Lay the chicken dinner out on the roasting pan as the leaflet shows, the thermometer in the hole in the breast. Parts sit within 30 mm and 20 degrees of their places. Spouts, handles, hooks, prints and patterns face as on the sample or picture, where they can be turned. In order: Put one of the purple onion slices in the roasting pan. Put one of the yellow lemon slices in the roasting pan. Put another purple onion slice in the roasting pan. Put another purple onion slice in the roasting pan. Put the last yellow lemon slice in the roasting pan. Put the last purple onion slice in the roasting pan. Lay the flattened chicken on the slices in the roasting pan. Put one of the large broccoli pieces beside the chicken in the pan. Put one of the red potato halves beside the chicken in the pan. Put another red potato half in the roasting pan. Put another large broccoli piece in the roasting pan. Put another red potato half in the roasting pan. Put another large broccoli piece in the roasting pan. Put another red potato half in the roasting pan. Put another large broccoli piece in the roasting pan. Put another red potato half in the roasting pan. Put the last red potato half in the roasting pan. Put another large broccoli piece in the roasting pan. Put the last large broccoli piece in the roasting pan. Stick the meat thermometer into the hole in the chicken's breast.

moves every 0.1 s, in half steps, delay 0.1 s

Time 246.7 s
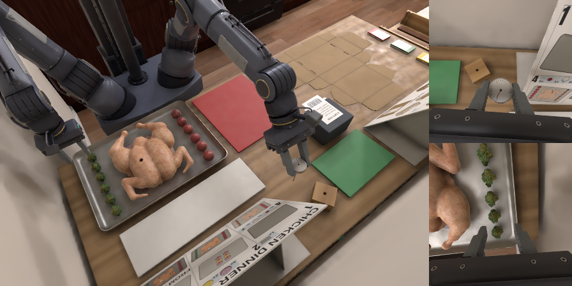C555 R381659351501600500415500447047e342561407 L538644325529582450413500450038e478580418

R491476493500496500500 L395498526501514502500
R494484496 L392498525501514502500
L394500524500514500500
L390500526502514499500
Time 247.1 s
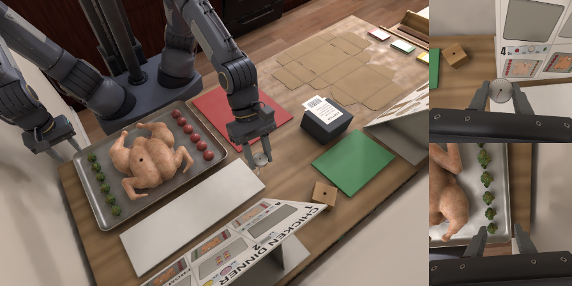C555 R378653349500600500417500444047e340561409 L515644330523582447409500459038e467570427

L394498524502514499500
L390498526500514500500
L393498527501514502500
L392498525501514502500
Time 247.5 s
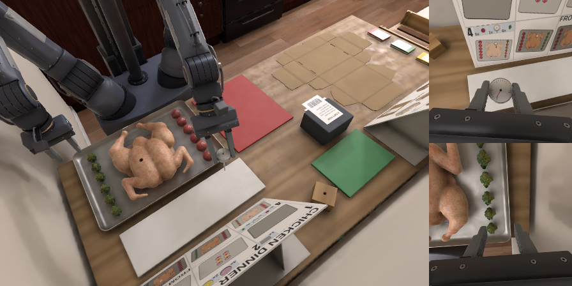C555 R378653349500600500417500444047e340561409 L491644335518582446405501469038e457564435

L394498524500514500500
L392498525500514500500
L392498525500514500500
L393498527500514500500e455496528
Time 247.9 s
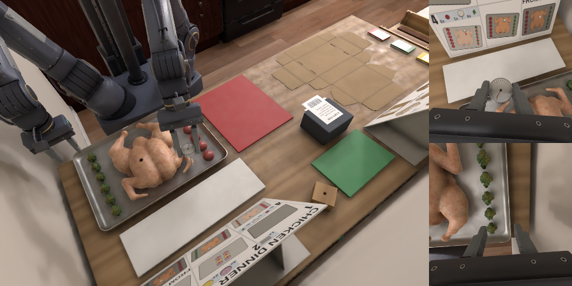C555 R378653349500600500417500444047e340561409 L467644340512582444402500479038e448561442

L393498527501514502500e453498529
L395498526501512502500e454500527
L400500524500508500500
L406504522500506500500
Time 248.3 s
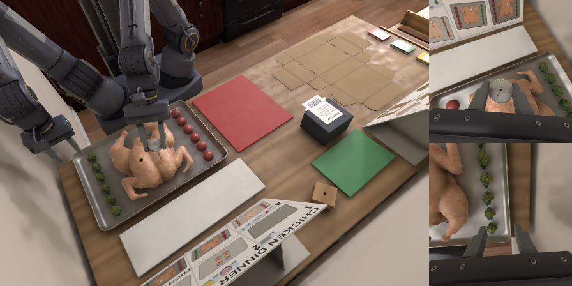C555 R378653349500600500417500444047e340561408 L444644345506582443401500489038e438561448

L432508517
R501498502 L462512511
L486508507
L497502503
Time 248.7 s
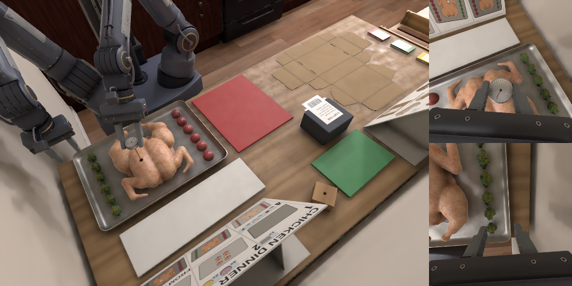C555 R378653349500600500417500444047e340561408 L428646348505582443400500492038e429562451

L501500502
hold
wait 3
L503498503
hold
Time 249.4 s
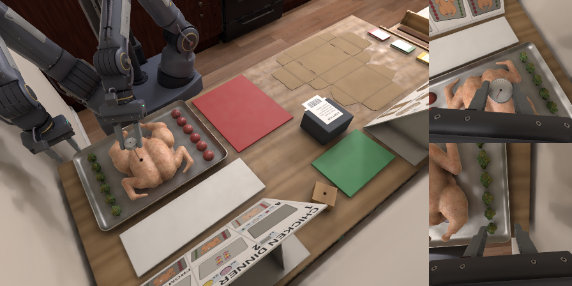C555 R378653349500600500417500444047e340561408 L428647349505582443400500492038e429562451

hold
hold
L501506502
L501512502
L501518504
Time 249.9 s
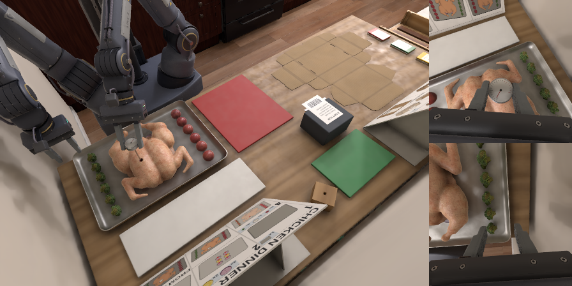C555 R378653349500600500417500444047e340561408 L428648349505582443400500492038e429562451

L501522504
L501524502
L501526502
L501528504
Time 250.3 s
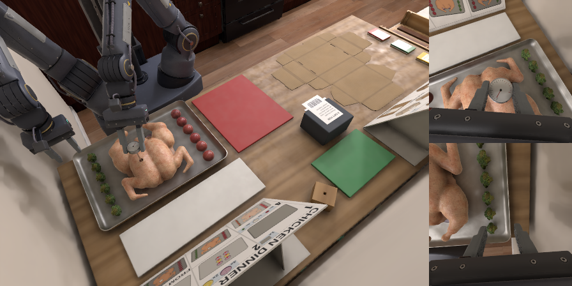C555 R378653349500600500417500444047e340561408 L428652349505582443400500492038e428563449

L503530501
L503526501
L503522501
L501516502
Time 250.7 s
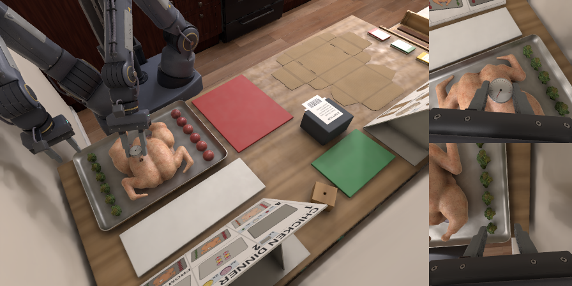C555 R378653349500600500417500444047e340561408 L428658349505582443400500492038e427564446

L501512502
hold
hold
R501498502500500500540 L501506504500500500522
R501498502500500500540 L501504504
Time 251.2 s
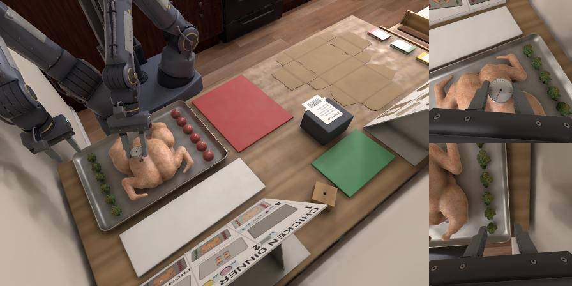C555 R378653349500600500417500444047e340561408 L428659349505582443400500492038e427565446

R501498502500500500540
R501498502500500500540 L501500504
R501498502500500500540 L501490510
R501498504498500501534 L501474521503500501540
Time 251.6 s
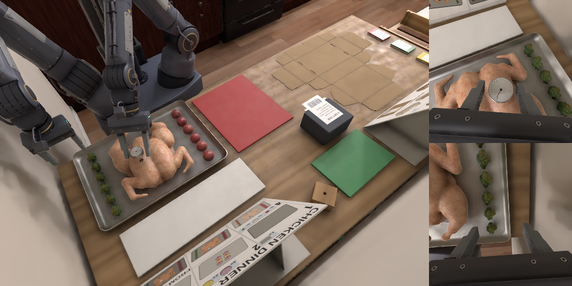C555 R378653348500600500417501444084e340562409 L428659349505582443400500492060e427565446

L503458539507500502540
L511448551511500500536
L537458563513500500500
L562474569515500501500
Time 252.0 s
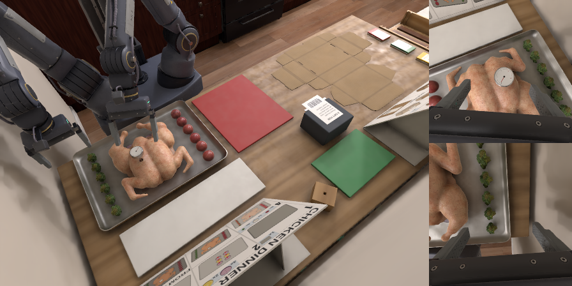C555 R378653349500600500417500444110e340562409 L430650358504585448400500492109e431561454

L577486570518500502500
L584490570520500502500
L578492566517500500500
L572492562515500499500e549492538
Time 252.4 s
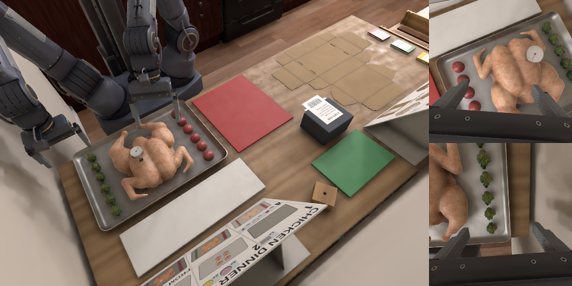C555 R378653349500600500417500444110e340562409 L446647372503591459400499492110e445556464

L554494547509500501500e534496531
L536496530504500501500e524498521
L518498515
hold
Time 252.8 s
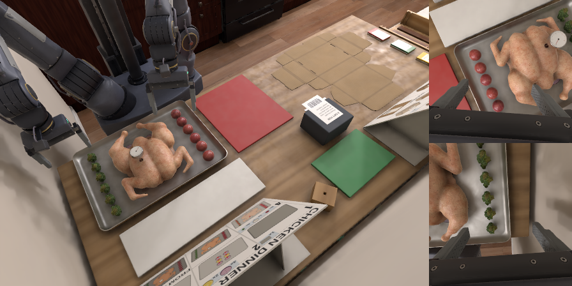C555 R378653349500600500417500444110e340562409 L457646381502593464400499492110e454555471

hold
hold
hold
hold
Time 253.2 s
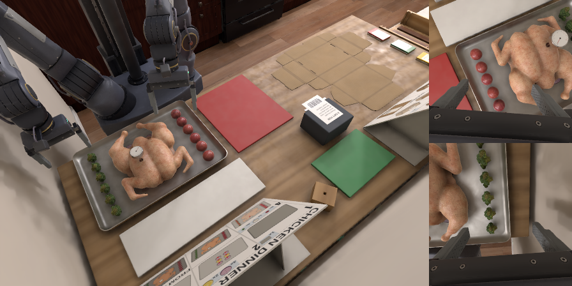C555 R378653349500600500417500444110e340562409 L457646381503593464400500492110e455555472

hold
hold
hold
hold
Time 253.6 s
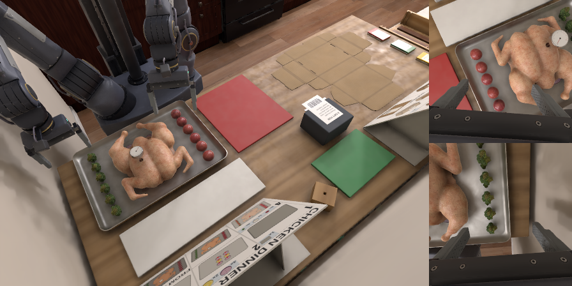C555 R378653349500600500417500444110e340562409 L457646381503593464400500492110e455555472

hold
hold
hold
hold
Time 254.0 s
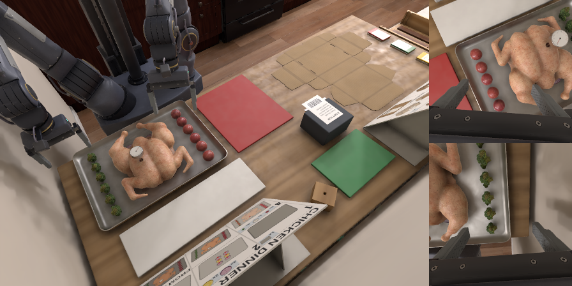C555 R378653349500600500417500444110e340562409 L457646381503593464400500492110e455555472

done
